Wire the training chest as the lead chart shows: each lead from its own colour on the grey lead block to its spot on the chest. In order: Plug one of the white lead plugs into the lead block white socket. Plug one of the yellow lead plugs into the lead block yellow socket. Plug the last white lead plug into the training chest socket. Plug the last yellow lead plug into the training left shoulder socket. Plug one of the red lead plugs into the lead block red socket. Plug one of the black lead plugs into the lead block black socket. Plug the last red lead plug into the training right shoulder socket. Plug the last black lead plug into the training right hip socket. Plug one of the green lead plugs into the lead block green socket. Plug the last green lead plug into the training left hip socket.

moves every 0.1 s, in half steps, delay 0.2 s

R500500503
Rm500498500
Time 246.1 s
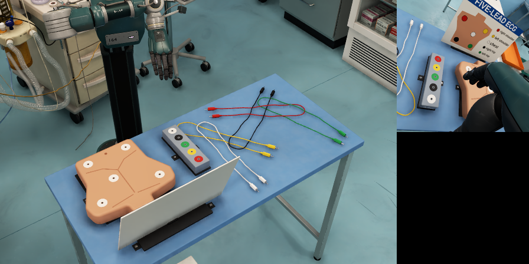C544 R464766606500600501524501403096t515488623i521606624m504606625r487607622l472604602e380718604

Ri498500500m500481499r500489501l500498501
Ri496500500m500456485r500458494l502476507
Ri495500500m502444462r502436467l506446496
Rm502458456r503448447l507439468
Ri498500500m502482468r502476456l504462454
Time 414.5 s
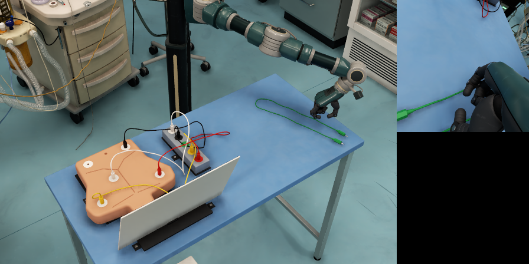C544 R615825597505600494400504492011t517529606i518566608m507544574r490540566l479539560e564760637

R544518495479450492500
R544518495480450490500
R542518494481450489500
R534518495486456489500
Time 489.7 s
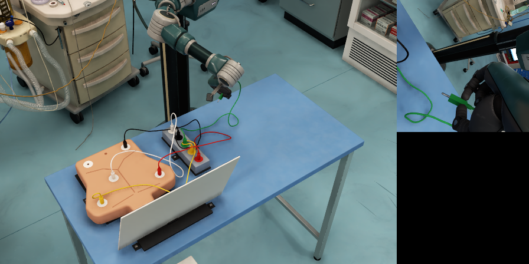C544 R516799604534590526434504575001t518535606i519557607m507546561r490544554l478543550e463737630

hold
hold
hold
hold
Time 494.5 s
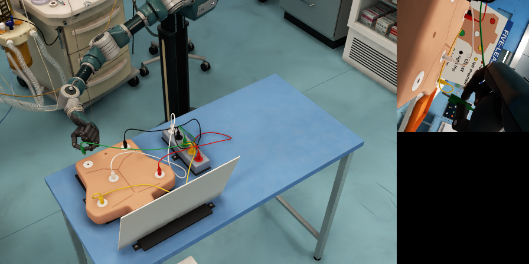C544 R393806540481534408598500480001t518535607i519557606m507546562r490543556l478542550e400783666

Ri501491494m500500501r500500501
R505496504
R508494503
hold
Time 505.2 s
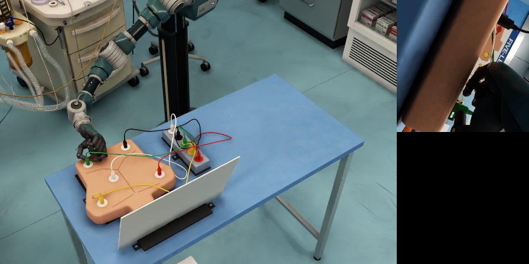C544 R396821543481524405598499480013t517526607i518565607m507543570r490541562l478540555e404795670

R532410561t500501500r500500502l500500502
R538402560r500500502l500500501e450448560
R540400560e456440552
R542402558r500499501e462432549
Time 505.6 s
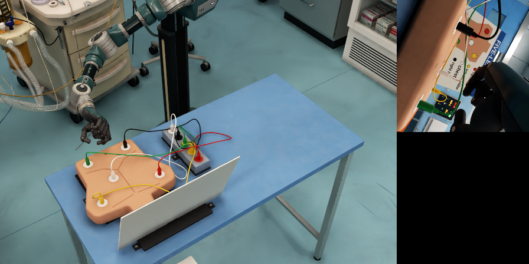C544 R400807553481524405598499480011t517528606i518565607m507543574r490541564l479539559e394790684

R540410557r500499501e468428543
R536442546e479450535
R528474533e491476523
R515494516e497496510
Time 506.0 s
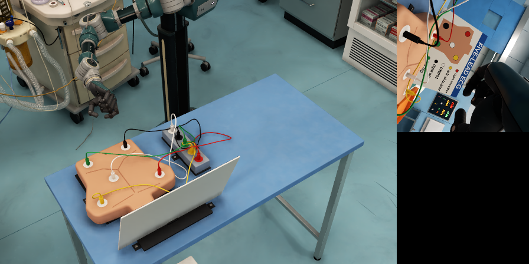C544 R408787565481523405598499480011t517528606i518565607m507543574r490541565l479539559e385775696

R508500506e500504503
Re502510497
hold
hold
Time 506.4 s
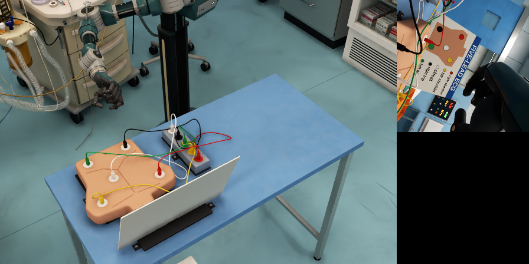C544 R411784569481523405598499480011t517529606i518565607m507543574r490540566l479539559e383771699

hold
hold
R502500501
R501500498502500501500
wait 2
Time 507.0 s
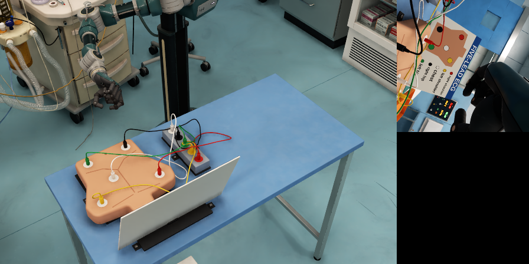C544 R411784569481523405598499480011t517529606i518565607m507543574r490540566l479539559e384771699

hold
hold
hold
hold
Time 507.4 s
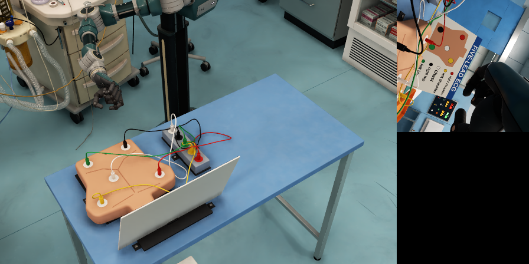C544 R411784569481524405598500480011t517529606i518565607m507543574r490540566l479539559e383771699

hold
hold
hold
hold
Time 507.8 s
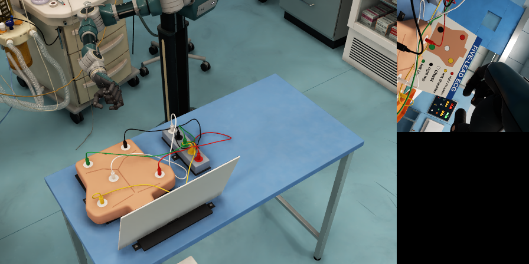C544 R411784569481524405598500480011t517529606i518565607m507543574r490540566l479539559e383771699

done
